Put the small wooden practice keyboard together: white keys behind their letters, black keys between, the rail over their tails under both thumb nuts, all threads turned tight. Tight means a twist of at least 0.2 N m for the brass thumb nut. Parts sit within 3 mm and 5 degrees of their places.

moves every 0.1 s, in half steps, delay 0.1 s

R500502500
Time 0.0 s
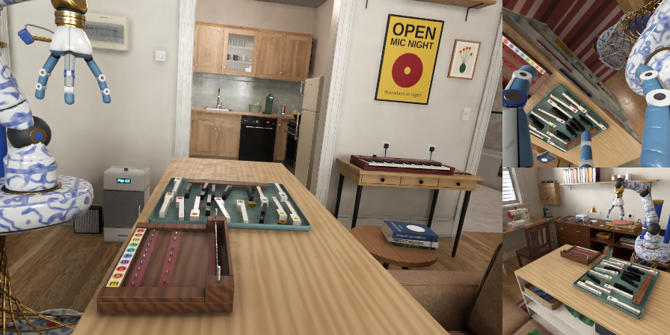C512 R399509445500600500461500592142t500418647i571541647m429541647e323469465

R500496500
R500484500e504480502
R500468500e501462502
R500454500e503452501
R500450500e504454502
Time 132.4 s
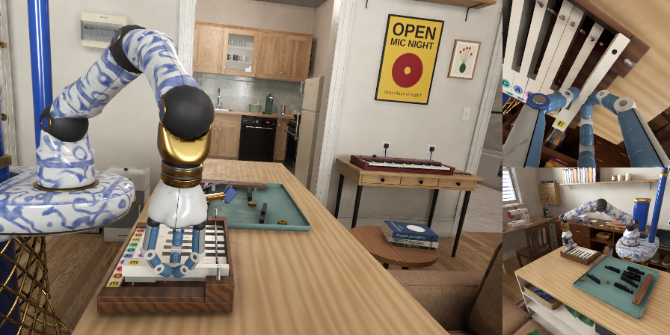C512 R476570372494599509512510401010t500481647i507506645m491506645e438484431

R499518502500500497500i498494498m500497499
R499518502501500496500
R497518500501500496500e500498503
R497516500501500496500
R500512500
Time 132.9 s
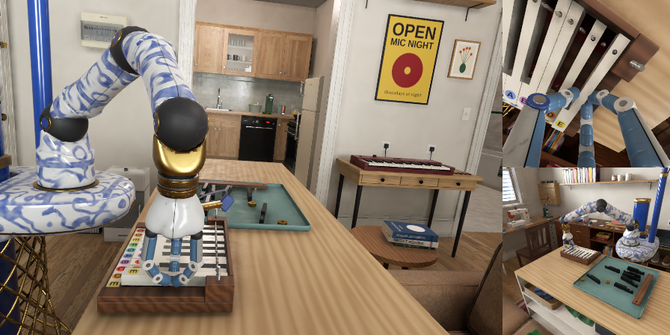C512 R476574372497599510512510401010t500481647i507506646m490506645e439484431

hold
hold
hold
Rt500504499i499497499m500499500
Rt500499500i500499500m501500500
Ri501500500m499500500
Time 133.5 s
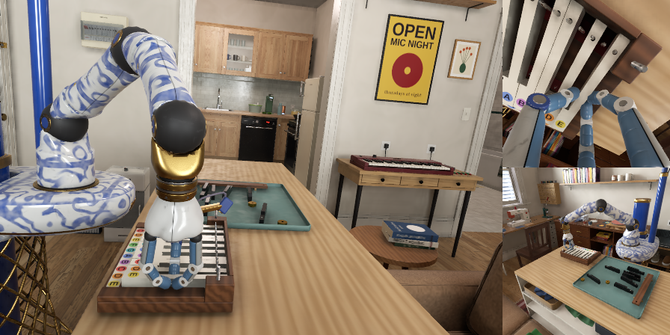C512 R476575372498599510512510401010t500481647i507506646m490506645e439484431

Rt500499500i502501500m498501500
Rt500498500i503501500m497501500
Ri503501500m497501500
Rt500497499i503501500m498501500
hold
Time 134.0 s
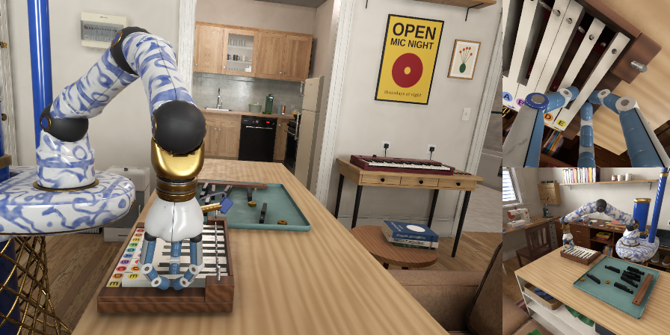C512 R476575372498599510512510401015t500479647i509507645m488507645e439484431

Rt500497500
Rt500497501
hold
Rt500497501
hold
R499492502t500493502i507504501m496502501
R499476502i508504501m495503501
R500460503m495503501
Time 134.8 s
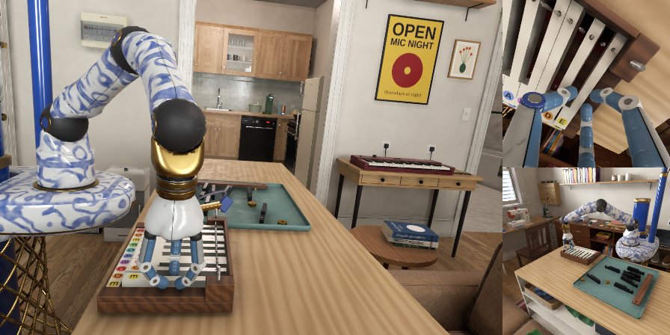C512 R476574372498599510513511401022t500476647i513509646m486509645e439484431

R502448504t500499500i504501501m496502501
R504442517t500504499
R509440542500498500500t500506499
R515452574498494499500i501500500
R523476607500486497500
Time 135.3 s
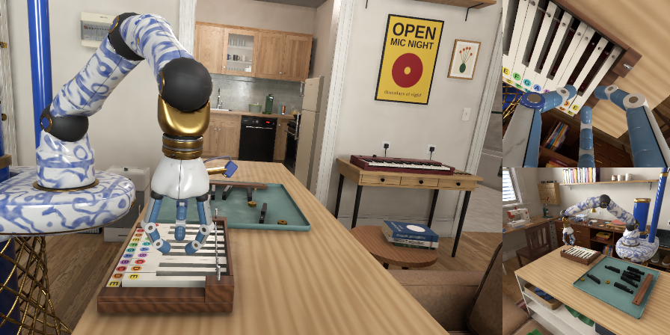C512 R477559378498600510514510401029t500476647i519511647m481511646e436477436

R528494627500474497500
R530500634500462497500
R528502635498456499500
R530502634500454497500
R530502634498452496500
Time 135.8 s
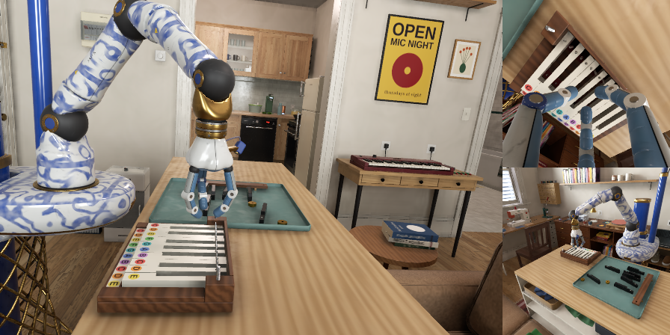C512 R484557412499600507542507410029t500478647i519511647m481511646e430464455

R530502634498452496500
R528502635498452499500
R530502634498452499500
R530502634500452497500
R528502633500452497500
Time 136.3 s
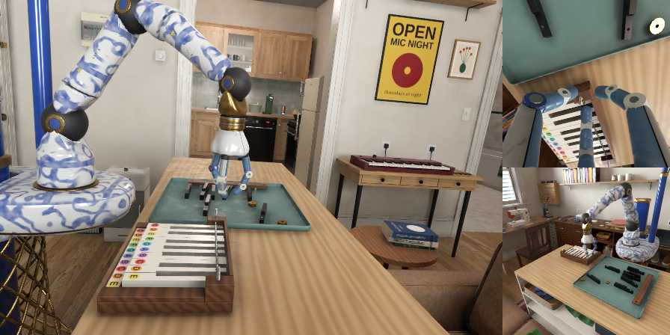C512 R492557448499600504577503437029t500478647i519511647m481511646e425459469

R528502633498454499500
R530502634497452497500
R530502634498452496500e506510548
R528502635500452497500
R528502633498456499500
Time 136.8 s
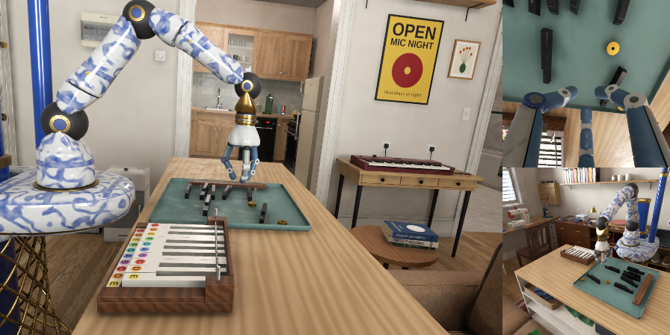C512 R499557483500600502597501475029t500478647i519511647m481511646e425460481

R529502631498460499500
R528508630498470499500
R527516621498480499500
R521532598501488498500
R513554561
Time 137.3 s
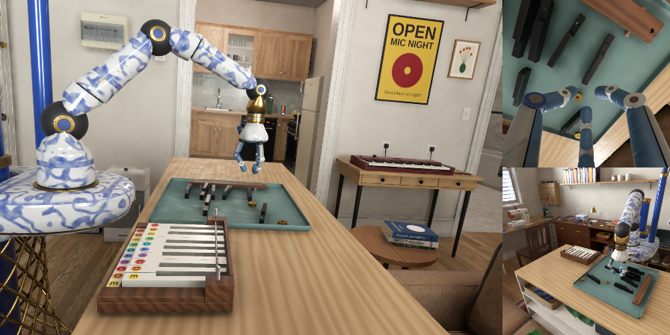C512 R506559517500600499600500504029t500478647i519511647m481511646e432468494

R506562529
R504558511
R502538501
R500518497
hold
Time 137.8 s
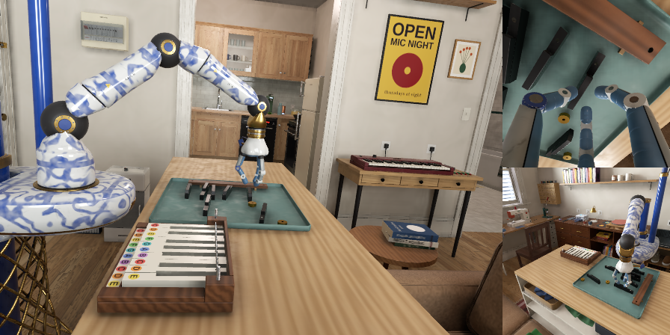C512 R507571523500600500600500505029t500478647i519511647m481511646e437476499

hold
hold
R500508497
R498516496499500502500
R498524496
R498530499
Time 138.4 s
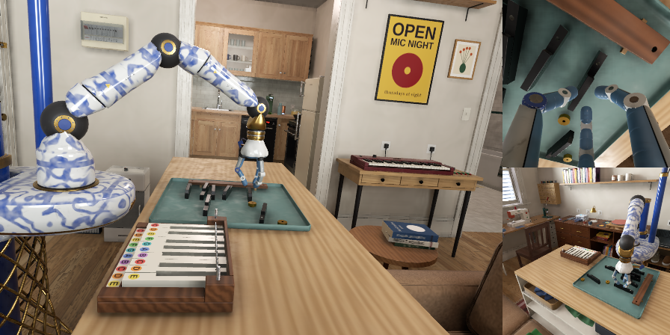C512 R507573522500600500600500505029t500478647i519511647m481511646e438476499

R500526500
R500518500
R500510500
hold
hold
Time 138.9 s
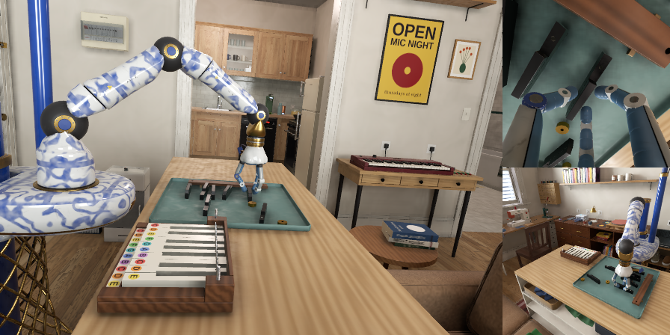C512 R507578522500600500600500505029t500478647i519511647m481511646e439478500

Rt500503500i497498500m502499500
Rt500505500i495497500m503498500
Rt500505500m504498500
Rt500505500i495497500m504498500
Rt500505500i495497500m504498500
Rt500500499i497498499m504497500
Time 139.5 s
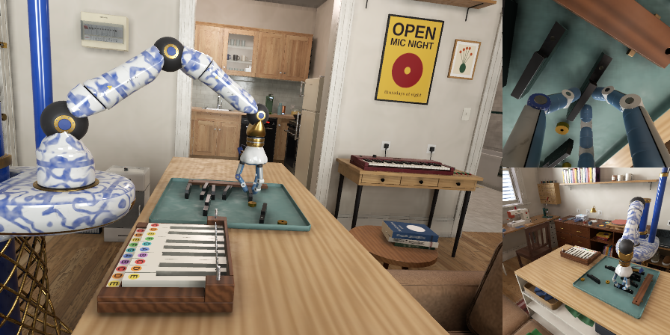C512 R507578522500600500600500505020t500483647i515509647m484510646e439478500

Rt500500499i500500499m504497500
Rm504497500
Rm505497500
Rt500501500m505496500
Rt500502499i498498499m503497498
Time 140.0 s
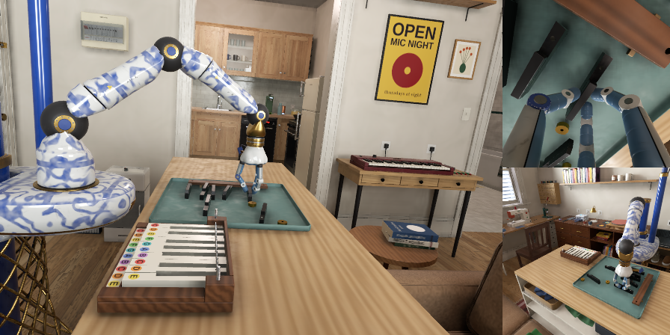C512 R507578522500600500600500505016t500482647i514509646m488508647e439478500

Rt500506497i494496497m505495495
Rt500507497i493496497m505495495
R498496499
R498490499i498497499m504495498
R500478500
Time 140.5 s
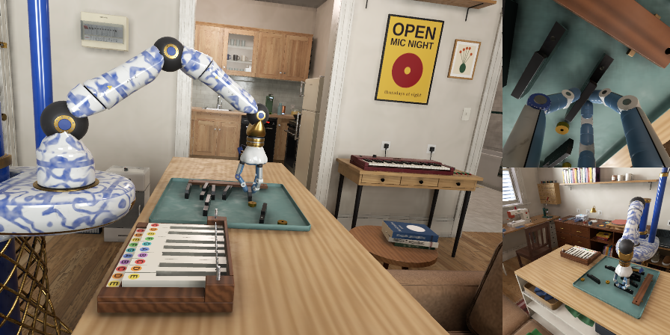C512 R507578522500600500600500505011t500483646i509507645m491506646e439478500

R500468500m503495498
R500460500
R500460500
R500476500i500496499m502494497
R500492500
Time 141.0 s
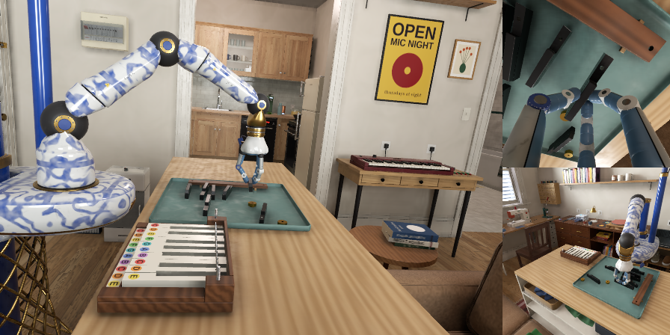C512 R507569522500600500600500505011t500482647i510507645m492506646e436474499

hold
Ri497497498m505496497
R500500500
R500486497
R496468489
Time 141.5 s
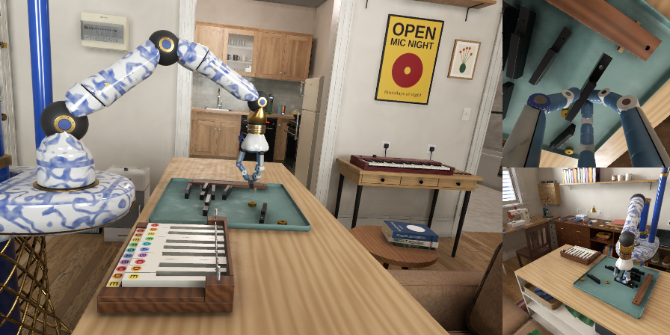C512 R507567522500600500600500505011t500482647i510506645m492506645e436474498

R486454461500504500500
R478452431500510500500
R469470404503526500500
R463490386504542501500
R460500378503558503500m502495498
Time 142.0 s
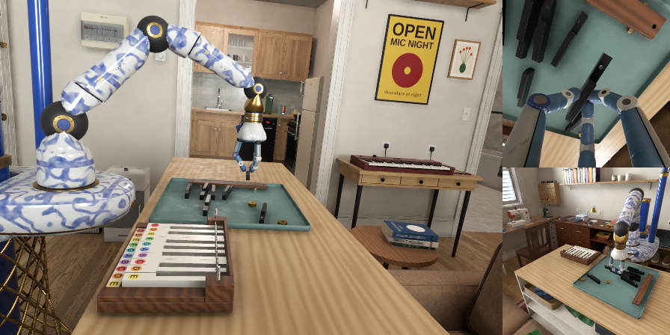C512 R503557509500600501600500496010t500482647i510506645m493506645e429465491

R458502377503566503500
R460502378505570504500
R460502378505568504500
R460502378503568505500
R461502379503568505500
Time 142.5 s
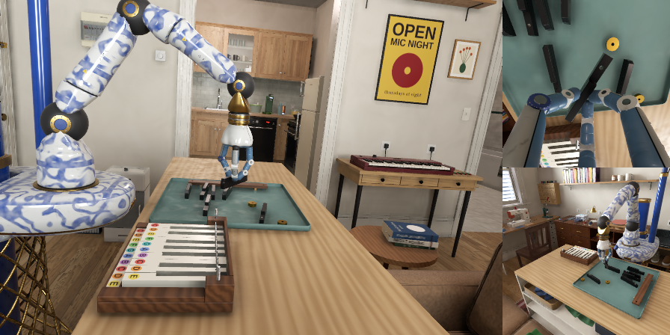C512 R493557477500600505581503441010t500482647i509506645m493506645e421457480

R461502379505568507500
R460502378505566507500
R460502378502564507500e502500473
R462504382502556507500e508504475
R465512391500540506500
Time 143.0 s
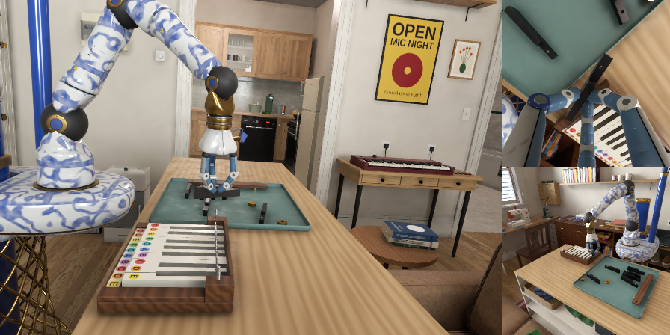C512 R483557445499600510532509406010t500482647i509506645m493506645e420456471

R468522406500522503500
R480530438
R491532471
R498522490499500502500
hold
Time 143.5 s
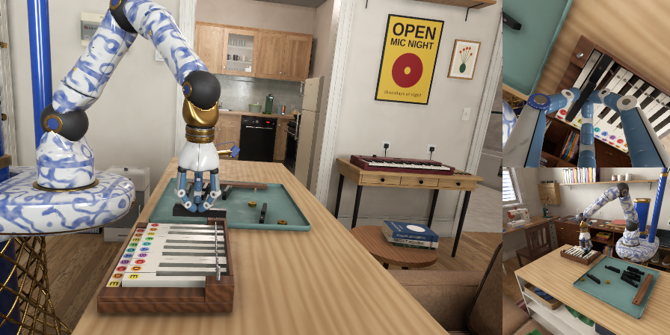C512 R476562425499599511512511401010t500482647i509506645m493506645e425459463

R500504500498500499500
hold
Rm502494498
hold
R497504500500500503500m504496498
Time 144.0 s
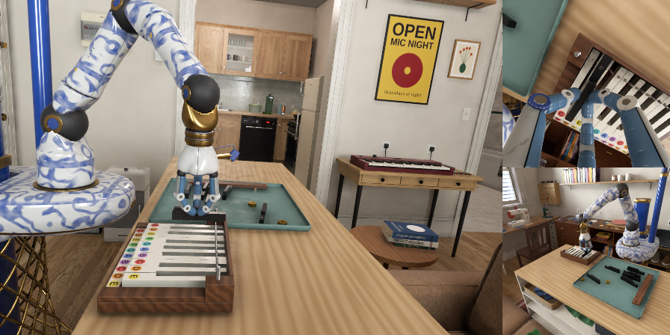C512 R476564424499599510512510401010t500482647i509506645m493506645e425459463

R496508502
R497510500502502501500
R497510500
R500510500
R500512500
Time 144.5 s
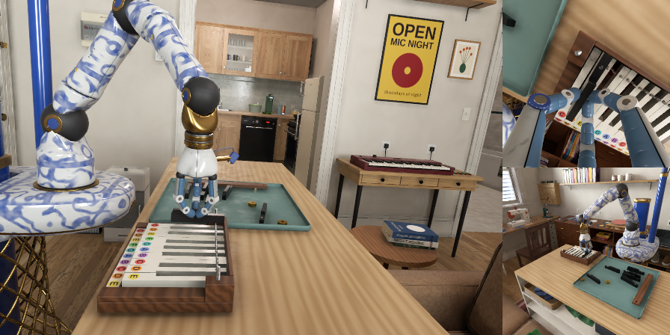C512 R476565424498599511511511401010t500482647i509506645m493506645e426460463

R500514500
R499516502
R500516500
R500514500
R500516500
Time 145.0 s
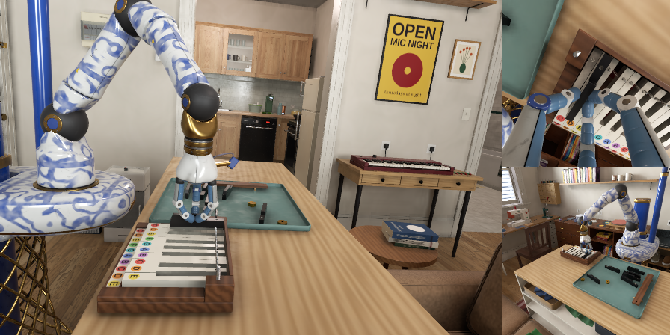C512 R476568424498599511511511401010t500482647i509506645m493506645e428461463

R497518500501500496500
R497518500500500494500
R498516499500500494500
R500512500
hold
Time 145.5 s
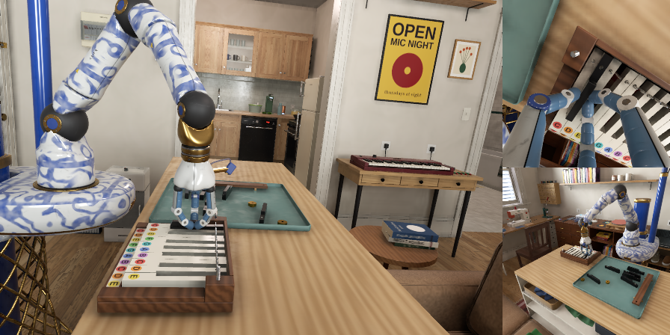C512 R475572424501599511511511401009t500482647i509506645m493506645e428461462

hold
Rm502495498
Rt500505498i498498499m502496498
Rt500502500i499499500m501499500
Rt500499500i501500500m499500500
Rt500499500i501501500m499501500
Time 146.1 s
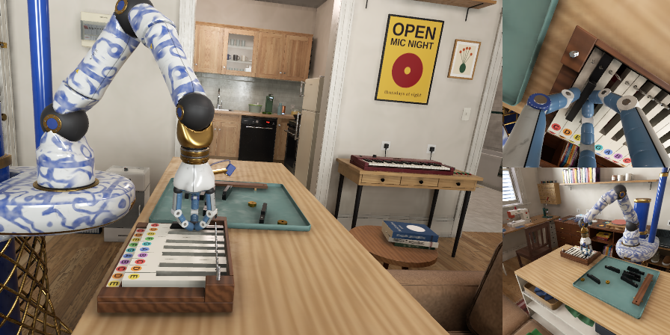C512 R475573424501599511511511401010t500482647i509506645m493506645e428461462

Rt500498499i502501500m498501500
Rt500498499i503501500m497501500
Rt500498500i503501500m497501500
Rt500499500m497501500
Rt500501500m499501500
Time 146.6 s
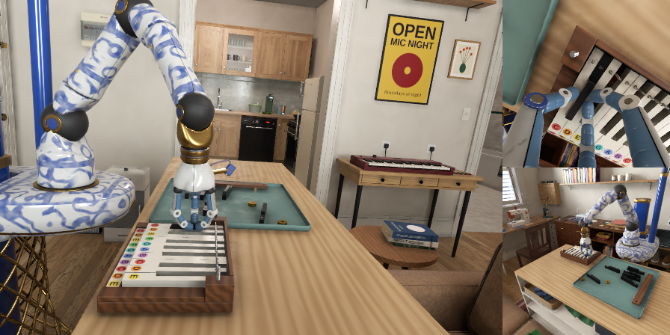C512 R475573424501599511511511401016t500479646i512508645m491508645e428461462

hold
hold
R500486500t500498500i504502501m493503501
R500468500i505502501m492503501
R503452505i505502501m492502501
R512444513500498500500
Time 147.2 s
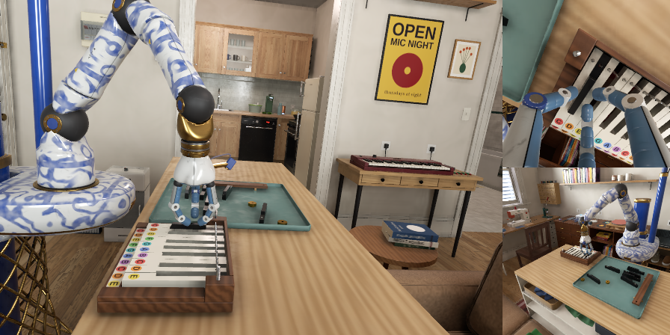C512 R475568424502599511512511401024t500478647i516510646m484511646e426460462

R532448536498484499500i502501501
R554462563497468497500
R572480585495442496500
R581494596494422495500
R585502600491410495500
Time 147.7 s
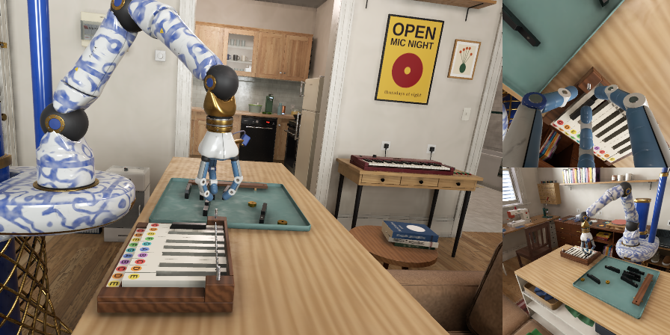C512 R488557439501600509542508410028t500477647i519511647m481511646e423458468

R585504600491408495500
R585504600493408496500
R584504599494412498500
R578512594494426498500
R570526584497446497500
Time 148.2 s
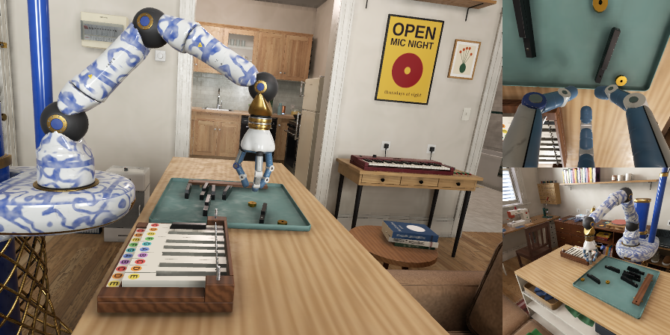C512 R510558466499600501595501469028t500477647i519511647m481511646e434465475

R548544557498472499500
R526560531
R511558512
R503546503
R500526500
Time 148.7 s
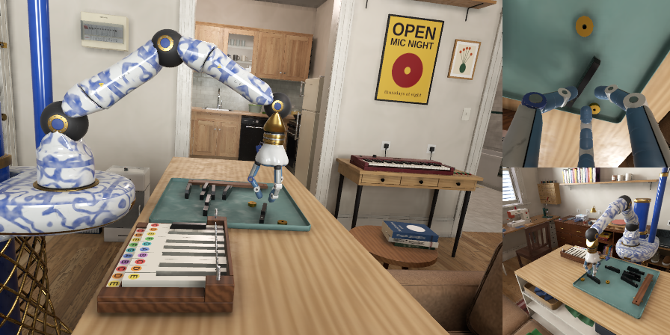C512 R519570477499600500599501487028t500477647i519511647m481511646e444476480

R498510499
hold
hold
R497508500
R494516500
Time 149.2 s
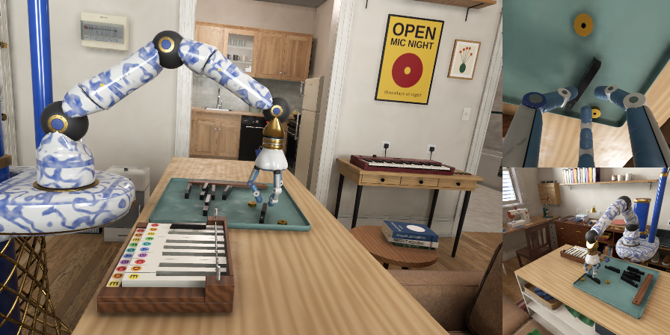C512 R519572477500600500599500487028t500477647i519511647m481511646e444477480

R497526500501500498500
R498530499
R498528499
R500518500
R500510500
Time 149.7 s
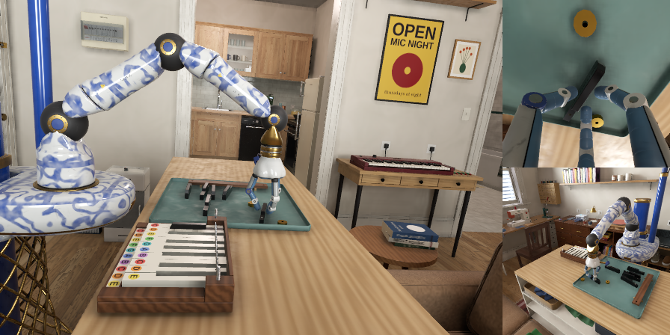C512 R518578477500600501599500487028t500477647i519511647m481511646e446478480

hold
hold
Rt500503500i497498500m502499500
Rt500505500i495497500m504498500
Rt500505500
Rt500505500i495497500m504498500
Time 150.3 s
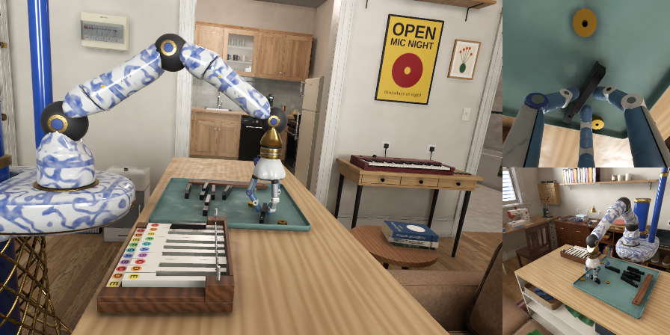C512 R518578477500600501599500487022t500481647i516509647m483510646e446479480

Rt500505500i495497500m504498500
Rt500500499i497498500m504497500
Rt500499500i500500499m504497500
Rm505496500
Rm505496499
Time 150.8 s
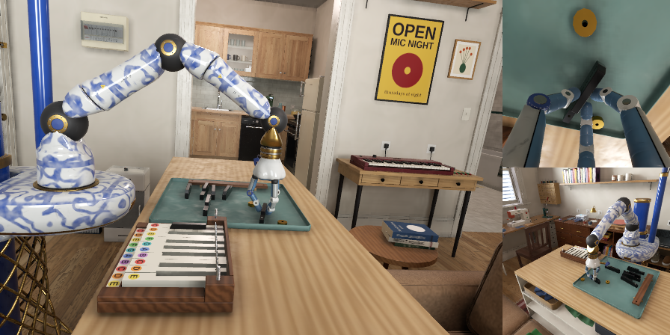C512 R518578477500600500599500487016t500481647i513508647m488508647e446479480

Rm506496499
Rt500504498i497498499m503497498
Rt500508497i493495497m506496496
hold
R500496500m505495496
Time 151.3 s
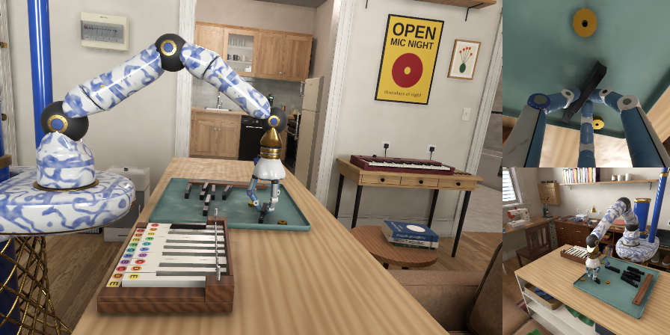C512 R518578477500600500599500487011t500482647i510507645m492506646e446479480

R500488500i497497498m503494497
R500478500
R500468500i498497499m502494498
R500460500i497497498m505495497
R500460500
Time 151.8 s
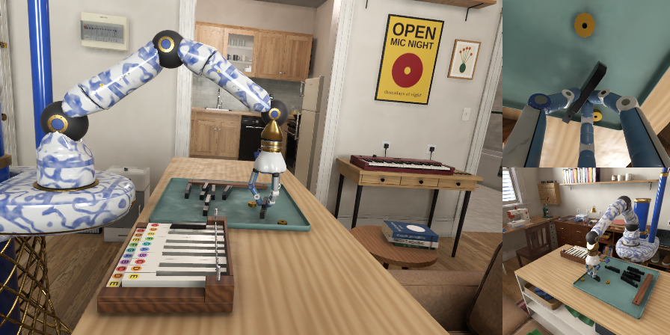C512 R518572477500600500599500487010t500482647i509506645m493506646e444477480

R500476500
hold
R500500500
hold
R500498500
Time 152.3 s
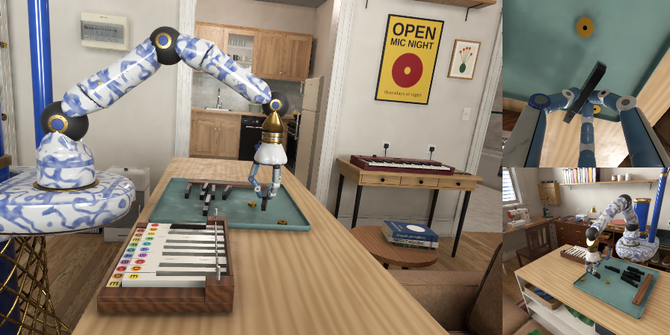C512 R518568477500600500599500487009t500482647i509506645m493506646e443475479

R497484497
R492466491500498500500
R472454465499486502500
R453456438497470500500
R439472418496440502500
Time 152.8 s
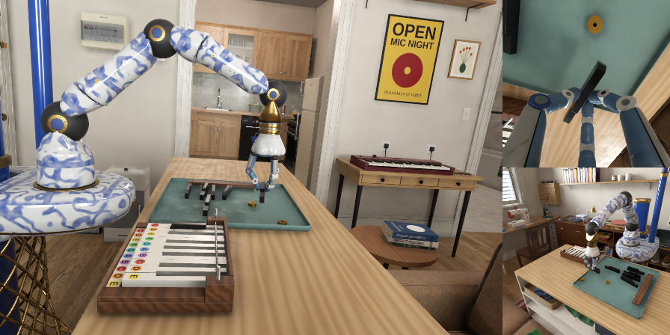C512 R514560472500600500600500494009t500482647i509506645m493506646e439471478

R434490414495412503500e452458461
R434500414493398505500
R433502413492394506500
R433502413493394508500
R434502414492394509500
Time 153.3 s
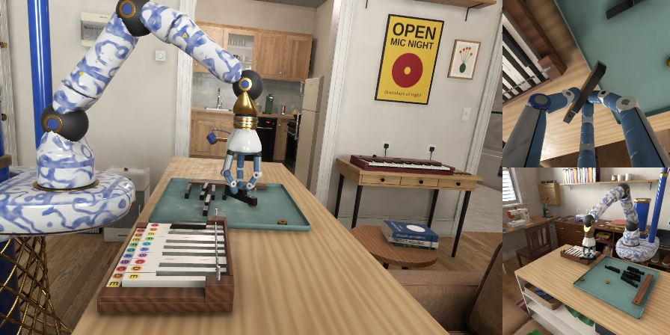C512 R497557449501600495572503569009t500482647i509506645m494506646e427460467

R433502413492394509500
R433504413494400510500
R436512415495422509500
R442522423496448507500
R459532449496474505500
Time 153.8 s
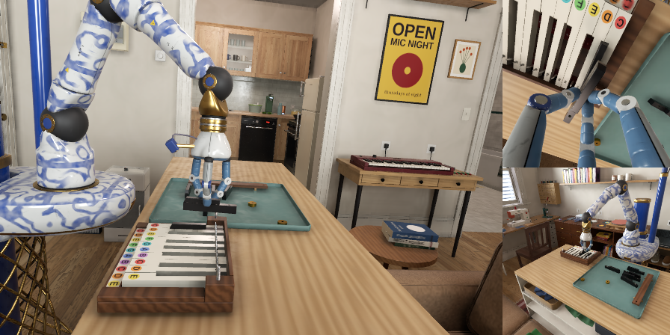C512 R480559426500600491497509600009t500482647i509506645m494506646e416455457

R480536475499490502500
R494524492t500507497m503494497
hold
hold
hold
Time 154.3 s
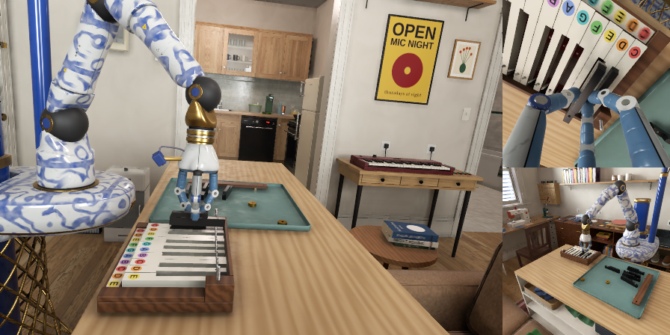C512 R476564420500599490489510599009t500482647i508506645m493506646e416455454

R500506500498502499500
R499510502
R499512502
R500510500500502500500
R500510500
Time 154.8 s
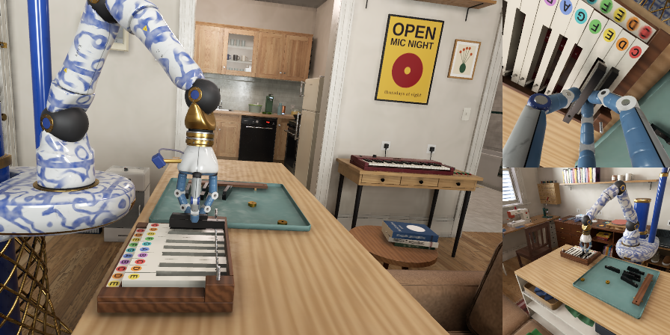C512 R476566421500599489490511599009t500482647i508506645m493506645e416456454

R500512500
R500514500
R500514500
R500514500
R500514500
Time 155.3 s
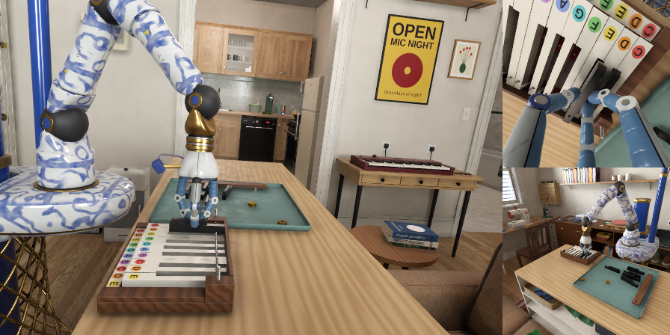C512 R476568421500599489491511599009t500482647i508506645m493506645e418456453

R499516502
R497516500500500497500
R497514500500500494500
R498512499501500493500
R500510500
